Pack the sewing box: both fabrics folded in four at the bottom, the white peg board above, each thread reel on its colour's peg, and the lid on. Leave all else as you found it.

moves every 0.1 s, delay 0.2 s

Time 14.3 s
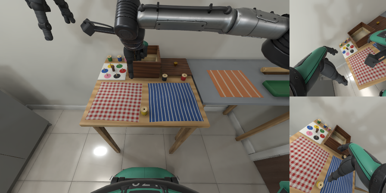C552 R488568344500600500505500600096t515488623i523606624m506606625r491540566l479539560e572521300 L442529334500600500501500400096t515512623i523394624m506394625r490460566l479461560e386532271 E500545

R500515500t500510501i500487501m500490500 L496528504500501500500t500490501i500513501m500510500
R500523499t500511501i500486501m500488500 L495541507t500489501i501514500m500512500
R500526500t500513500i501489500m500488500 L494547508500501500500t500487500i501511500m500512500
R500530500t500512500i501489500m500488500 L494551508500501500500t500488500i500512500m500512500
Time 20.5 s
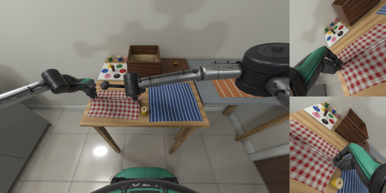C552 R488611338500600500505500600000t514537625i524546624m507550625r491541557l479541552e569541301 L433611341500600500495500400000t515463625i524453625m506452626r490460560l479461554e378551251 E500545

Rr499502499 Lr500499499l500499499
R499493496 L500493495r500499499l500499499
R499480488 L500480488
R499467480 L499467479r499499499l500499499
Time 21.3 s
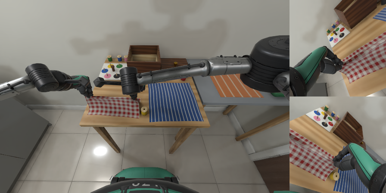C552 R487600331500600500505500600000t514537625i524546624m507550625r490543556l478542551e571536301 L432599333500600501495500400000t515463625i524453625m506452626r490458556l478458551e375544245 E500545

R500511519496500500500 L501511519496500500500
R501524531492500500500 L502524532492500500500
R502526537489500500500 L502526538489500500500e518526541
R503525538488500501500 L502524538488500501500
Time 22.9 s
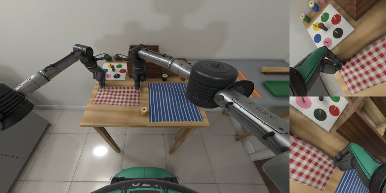C552 R489621364498587452504548587000t514537625i524547624m507550625r490543556l478542551e540550298 L435620367498588452495452412000t515463625i524453625m506452626r490457556l478458551e411559287 E500545

hold
hold
hold
hold
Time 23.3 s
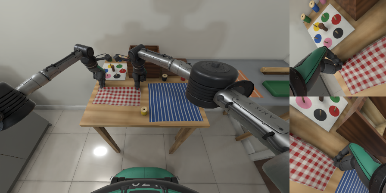C551 R489621364498588453504547588000t514537625i524547624m507550625r490543556l478542551e540550299 L434620367498588453496453412000t515463625i524453625m506452626r490457556l478458551e410559288 E500545

Rt502513496i499498499m499495498 L500499500t501486496i498503499m500505497r500501501
R500498500t501502498i501509502m500506500r500499504l500500501 L500498500t501498498i501492501m500493499r500500503l501501503
R500497500t501488499i501521502m500520500l501498505 L500497500t500513499i501480502m500481500r500503506l501502507
R500494500t501482499i501524501m500524500r500499505l501498507 L500494500t500519499i500480500m499478500r500502508l500502505
R501482499t500482501i500520499 L500482499t500518500i499480499m500481500
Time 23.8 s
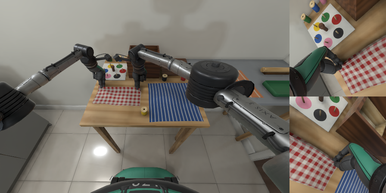C551 R489620364498588453504547588000t514538624i524550626m507553625r490542558l478541552e540550299 L434620367497588453496453412000t515462624i524449626m507448625r490457558l478459553e410559288 E500545

R504469499501500500500i499511499r500500502l500499504e520483507 L503469499t500509500i499488499r500500504l500500502
R517465496503500500500t500497500r500500502l500500502 L516465495503499500500
R532471491505499500500r500500502l500500501 L531470490506499499500e489493497
R546481488507499500500r500500502 L544481485508499499500l501500501
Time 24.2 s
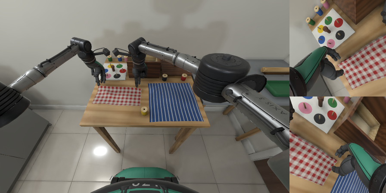C552 R490612364498589454505546589040t515519625i524574626m507575625r490541563l479539559e544546300 L435611367498589454496454412040t515481624i524426626m506425626r490459565l478460558e409556287 E500545

R554491485508498500500r500500502 L552491483509499499500
R558498484509498500500 L556498482509499500500
R558500484509498500500r500499501e566494478 L556499482509499500500
R557500484509498500500e561493473 L556499481510498499500
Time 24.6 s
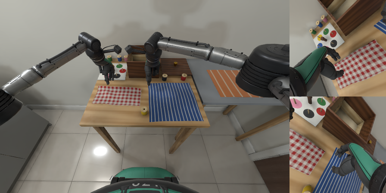C552 R509605360499593465503535593040t515519624i523574626m507575625r490541565l478539559e571541301 L454605361499594465497465406041t515481624i524425626m507425626r490459566l479460559e405556285 E500545

R557499484509498500500e555495469 L556499481510498499500
R557500484509499500500e553498463 L557500481510499499500
R557499484510499500500e548499459 L556499482510499499500
R557501484510498500500e545500454 L556500481510498500500
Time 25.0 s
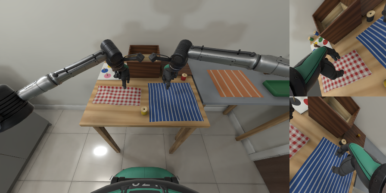C552 R533605354500598479501521598041t515519624i523575626m507575626r490540566l478539559e597539290 L477605355500598479500479402041t515481624i524425626m507425626r490459566l479460559e410560287 E500545

R557500485510498500500e540499451 L555499482510498500500
R554508485508499500500e532500454 L552508483510499500500
R548516487508499500500 L546518485509499500500
R532529492505499500500 L531530489506499500500e523513500
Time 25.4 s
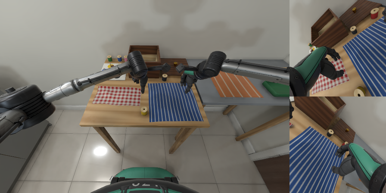C551 R556605349500600493498507600041t515519624i523575626m507575626r490540566l478539559e616539271 L500605348500600493502493400041t515481624i524425626m507425626r490459566l479460559e421563291 E500545

R514539496 L513538495e511513496
R502537499 L502536500
R499528500500500500500 L498528501
R500514500 L499515500
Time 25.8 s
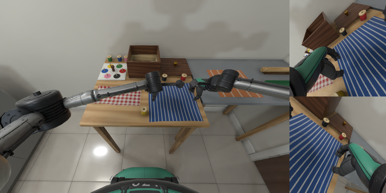C551 R567618346500600499497501600041t515519624i523575626m507575626r490540566l478539559e622541261 L510618345499600500503500400041t515481624i524425626m507425626r490459566l479460559e430568291 E500545

R500506500
hold
hold
R500505498t500501500i501498500m500499500 L500505499t500499500i500502500m500502500
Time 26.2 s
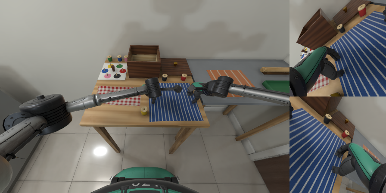C551 R567623347500600500497500600040t515519624i523574625m507575625r490540566l478539559e621543263 L511623346500600501503501400041t515481624i524425626m507425625r490459566l479460559e431571290 E500545

R501506497t500505500i500495500m500495500 L500506498t500496500i500506500m500505500
L500506497
R501506497i500495500m500495500 L499506497t501496500i500506500m500505500
R501506497t500504500i500495500m500495500 L499506498t501496500i500506500m500505500
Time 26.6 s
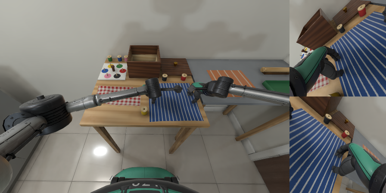C551 R568623347500600501497499600036t515521624i524572625m507572625r490540566l478539559e621543262 L511623345500600501503501400036t514479624i524428626m507428625r490459566l479460559e431571290 E500545

R501506496t500504500i500495500 L499506498i500506499m500505500
R501506496t500504500i500495500m500495500 L499506498t501496500i500506499m500505500
R501506496t500504500i500495500m500495500 L499506498i500505500m500505500
Rt500504500i500495500m500495500 L499506498t501497500m500504500
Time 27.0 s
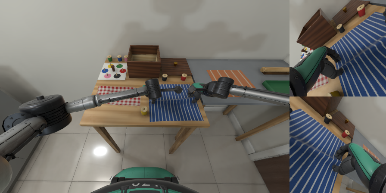C551 R568623346500600501497499600027t515525624i524567625m507566625r490540566l478539559e622543262 L511623344500600501503501400026t514476624i524434625m507434625r490459566l479460559e431571290 E500545

R501506497t500504500i500495500m500495500 L499506498t501497500i500504500m500504500
R501506497t500505500i500495500m500495500 L499506498t501496500i500505500m500504500
R501506496i500495500m500495500 L499506497i500505500m500504500
Rt501505500i500495500m500495500 Lt501496500i500505500m500504500
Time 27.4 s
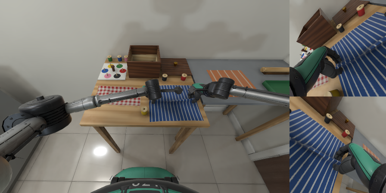C551 R567623345500600500497500600017t514529624i524561625m507560625r490540566l478539559e622543261 L511623343500600501503501400018t514472624i524439625m507440625r490459566l479460559e431572290 E500545

R501506497t501505500i500495500m500495500 L499506498t501496500i500505500m500504500
R501506497t501505500i500495500m499495500 L499506497i500505500m500504500
R501506497t500505500i500495500m499495500 Lt501496500i500505500m500504500
Rt500506500i500495500m500495500 L499506498t500496500i500506499m500504500
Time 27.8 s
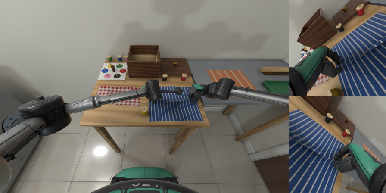C551 R567623344500600500497500600006t515533625i523554625m507554625r490540566l478539559e622543261 L511623343500600501503501400009t515468624i524445626m507445625r490459566l479460559e430572290 E500545

Rt500506500i500495499m500495500 L500506497i500506499m500505501
R501506499t501503499i500499499m500499499 Lt500496500m500505500
Rt501509497i499496499m499496498r500500499l501500499 Li499504499m500504500
Rt501514496i498494498m499493497r500500497l501500497 Lt500496500m499500500
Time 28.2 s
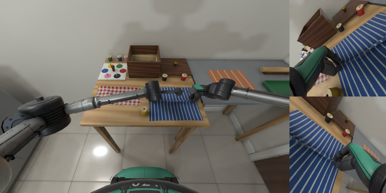C551 R568622343500600500497500600000t515535626i524550625m506550626r490540566l478539559e622543260 L511623342500600501503501400000t515464624i525450626m507450625r490459566l479460559e430572289 E500545

R501504499t502516496i498493498m499492497 L499504499t500497499i498504498m499502499
R500493497t502516495r500500497l501500497 L500493497t501492498i498506498m499505498r500500498l500500499
R500480495r500500497 L500480496t502488496i497508497m500507497r500500497l500500497
R499470495l500500498 L501470495r500500497e497488506
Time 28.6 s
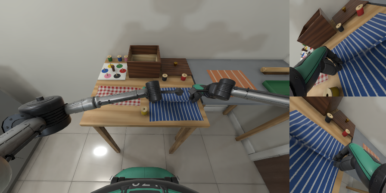C551 R567622343500600500497500600000t515536625i524549625m506550626r490540563l479539557e622543260 L511622341500600500503500400000t515464624i524451625m506451625r490459566l479460559e430572289 E500545

R498471494r500500497l500500498 L500471495r500500497l501500498
R499481496l500500498 L500481497m498507497r500500497l501499498
Rr500501497l500501498 Lr500500497l501499498
Rl500501498 Lr500500497l500500498
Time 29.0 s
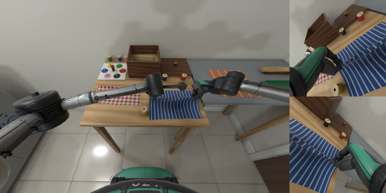C551 R567612340500600500497500600000t515537625i524549625m505548625r490540560l479539554e624540256 L511612339500600500503500400000t515464624i524453625m507452626r490459562l479460556e429569291 E500545

Ll500500498
Rr500501499l500501499 L500500499r500499497l500500498
hold
Rr500501499l500501499 Ll500499499
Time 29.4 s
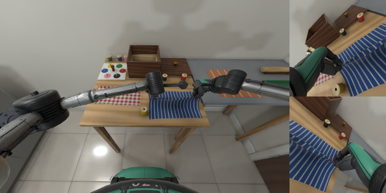C552 R567611340500600499497501600000t515537625i524549625m505548625r490541557l478540552e624540255 L511611339500600500503500400000t515464624i524453625m505452626r490460559l479460553e429568291 E500545

Rr500501499 Lr499499499l500499499
hold
Rr499501499 Lr500499499
Lr500499499
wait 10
R500486492 L500487492
R500472483 L501472483
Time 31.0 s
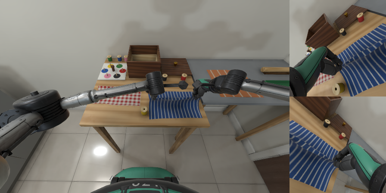C552 R567611340500600499497501600000t515537625i524549625m505548625r489543556l478542551e624540255 L511611339500600500503500400000t515464624i524453625m505452626r490457556l478459551e429568291 E500545

R500460475 L501460475
R500458473500500500500 L501458473e500488506
R499466480 L501465480
R499480492 L501479492
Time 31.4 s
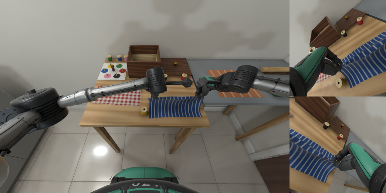C552 R567602334500600500498500600000t515537625i524549625m505548625r489543556l478542551e627537249 L512602333500600500503500400000t515464624i524453625m505452626r490457556l478459551e429566292 E500545

R499501510497500500500 L500501511497500500500
R500517526495500500500 L499518526494500500500
R499526535491500500500e488503540 L499526535491500500500
R499526538488500499500e483502546 L499525537489500500500
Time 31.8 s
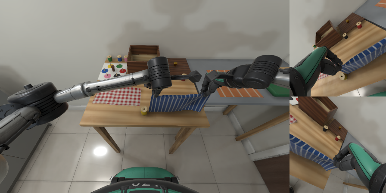C551 R567593331500600499498501600000t515537625i524549625m505548625r489543556l478542551e628536246 L512593330500600499503499400000t515464624i524453625m505452626r490457556l478459551e430563294 E500545

R500524537487500499500e480502545 L499524537487500500500
R500525534487500499500 L499524535487500499500
R500525532487500500500 L499525533487500499500
R500525530487500500500 L499526531487500499500
